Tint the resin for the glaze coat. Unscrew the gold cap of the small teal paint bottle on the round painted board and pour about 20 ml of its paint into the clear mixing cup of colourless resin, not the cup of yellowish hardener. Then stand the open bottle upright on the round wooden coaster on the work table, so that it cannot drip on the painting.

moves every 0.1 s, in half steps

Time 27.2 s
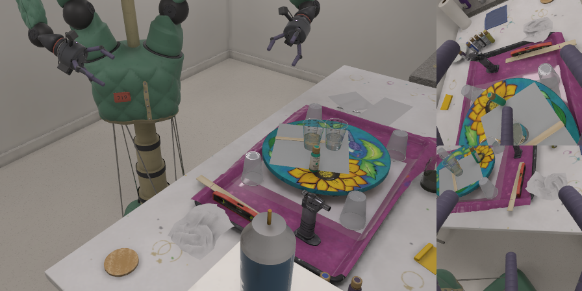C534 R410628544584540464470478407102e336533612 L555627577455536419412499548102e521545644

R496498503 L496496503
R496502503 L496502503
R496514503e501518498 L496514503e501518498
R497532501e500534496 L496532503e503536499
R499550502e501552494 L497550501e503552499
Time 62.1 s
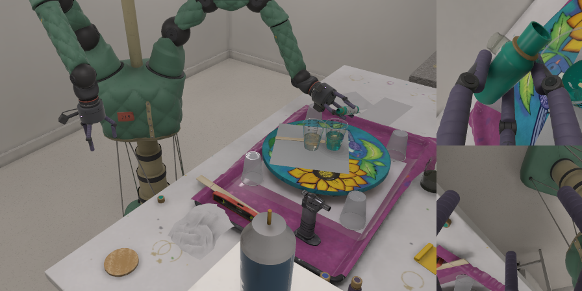C534 R394690542500600500419500558100e357561584 L616684572559521422420526446043e536596636

L490508497477500542500
L490504497479500537500
L492502498485500526500
hold
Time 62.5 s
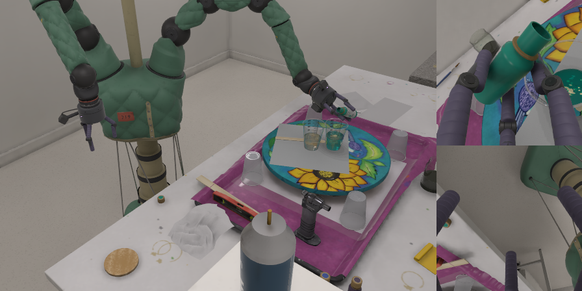C534 R394690542500600500419500558100e357561584 L615685571555523420417505444043e537597637

hold
hold
hold
hold
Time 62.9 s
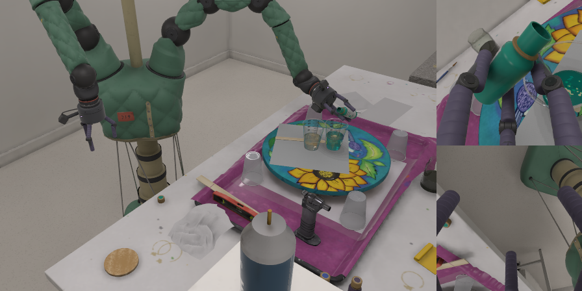C534 R394690542500600500419500558100e357561584 L615685571555523420417503444043e537597637

hold
hold
hold
hold
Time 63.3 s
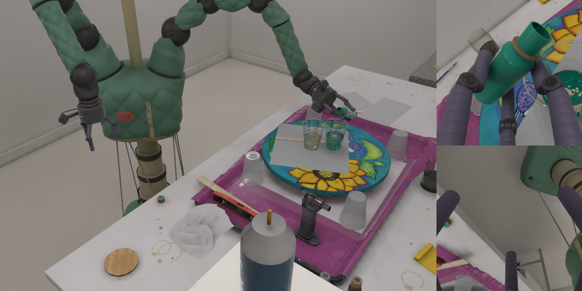C534 R394690542500600500419500558100e357561584 L615685571555523420417503444043e537597637

hold
hold
hold
hold
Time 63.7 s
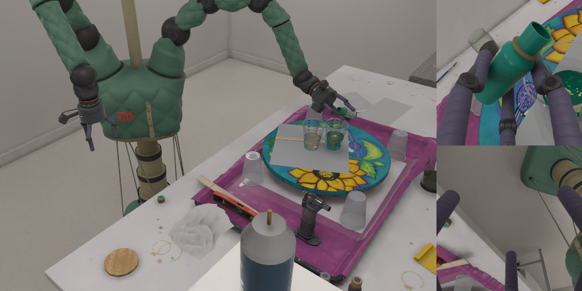C534 R394690542500600500419500558100e357561584 L615685571555523420417503444043e537597637

hold
hold
hold
hold
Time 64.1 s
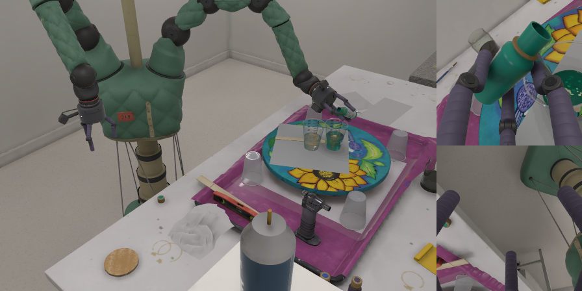C534 R394690542500600500419500558100e357561584 L615685571555523420417503444043e537597637

hold
hold
hold
hold
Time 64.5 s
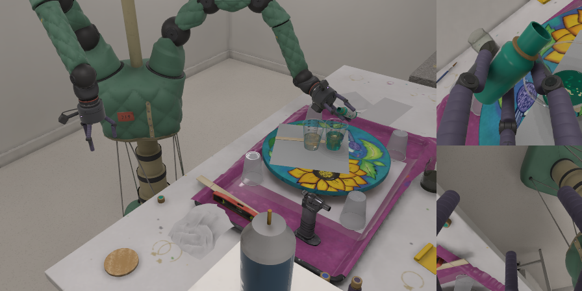C534 R394690542500600500419500558100e357561584 L615685571555523420417503444043e537597637

hold
hold
hold
hold
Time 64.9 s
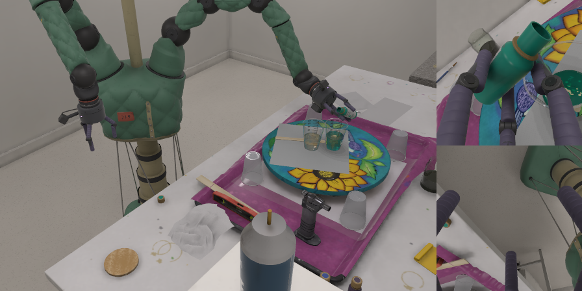C534 R394690542500600500419500558100e357561584 L615685571555523420417503444043e537597637

hold
hold
hold
hold
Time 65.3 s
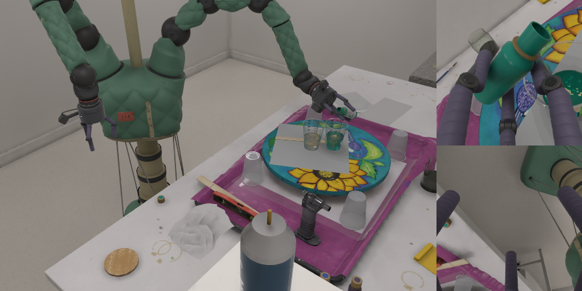C534 R394690542500600500419500558100e357561584 L615685571555523420417503444043e537597637

hold
hold
hold
hold
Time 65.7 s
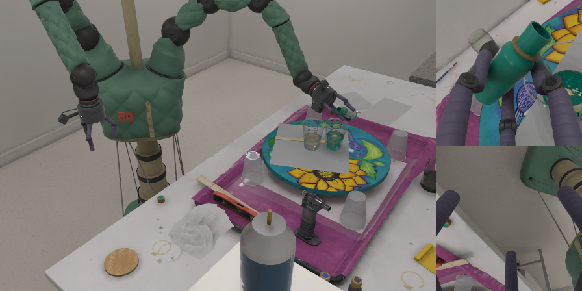C534 R394690542500600500419500558100e357561584 L615685571555523420417503444043e537597637

hold
hold
hold
hold
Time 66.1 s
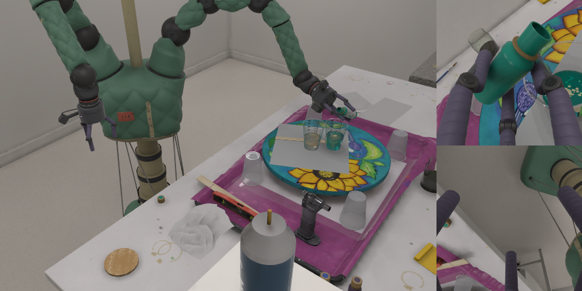C534 R394690542500600500419500558100e357561584 L615685571555523420417503444043e537597637

hold
hold
hold
hold
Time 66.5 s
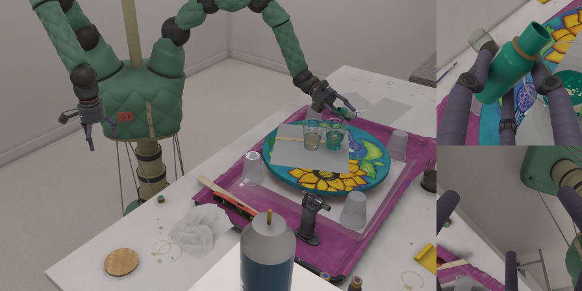C534 R394690542500600500419500558100e357561584 L615685571555523420417503444043e537597637

hold
hold
hold
hold
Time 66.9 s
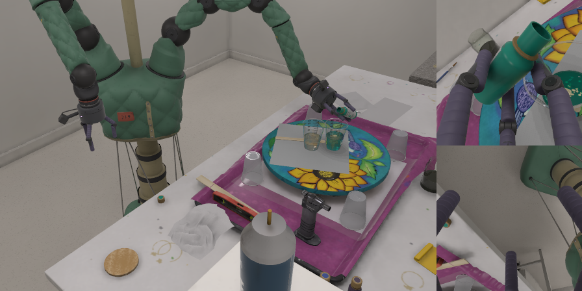C534 R394690542500600500419500558100e357561584 L615685571555523420417503444043e537597637

hold
hold
hold
hold
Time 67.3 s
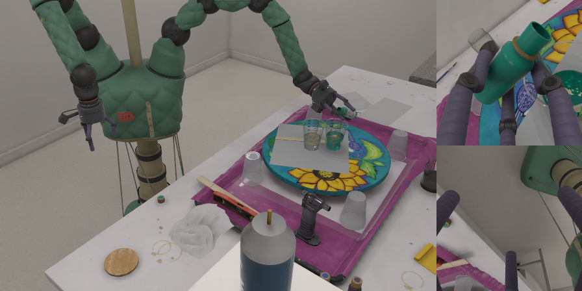C534 R394690542500600500419500558100e357561584 L615685571555523420417503444043e537597637

hold
hold
hold
hold
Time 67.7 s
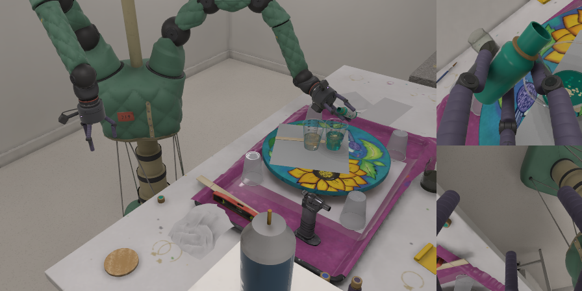C534 R394690542500600500419500558100e357561584 L615685571555523420417503444043e537597637

hold
hold
hold
hold
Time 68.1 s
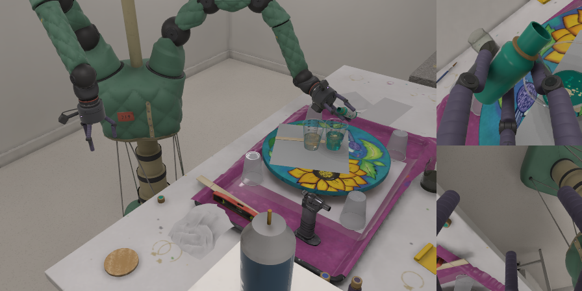C534 R394690542500600500419500558100e357561584 L615685571555523420417503444043e537597637

hold
hold
hold
hold
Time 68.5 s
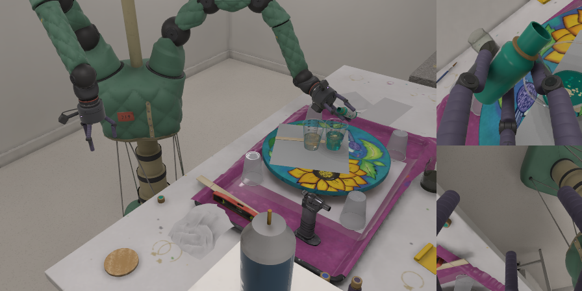C534 R394690542500600500419500558100e357561584 L615685571555523420417503444043e537597637

hold
hold
hold
hold
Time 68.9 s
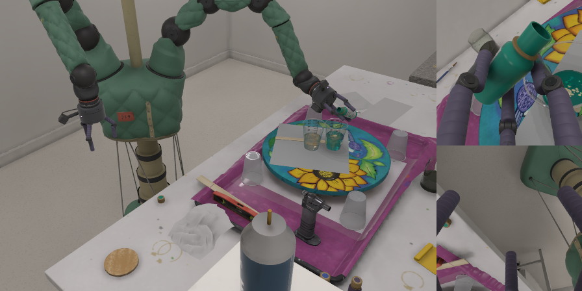C534 R394690542500600500419500558100e357561584 L615685571555523420417503444043e537597637

hold
hold
hold
hold
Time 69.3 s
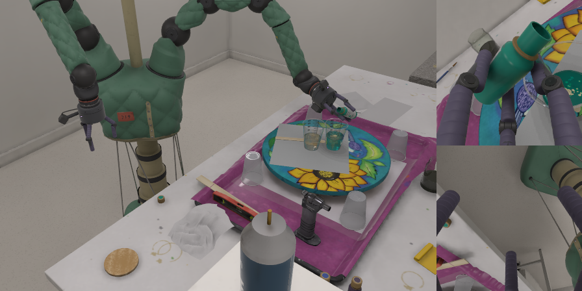C534 R394690542500600500419500558100e357561584 L615685571555523420417503444043e537597637

hold
hold
hold
hold
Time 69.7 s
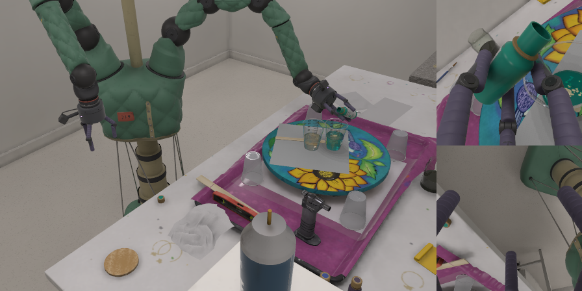C534 R394690542500600500419500558100e357561584 L615685571555523420417503444043e537597637

hold
hold
hold
hold
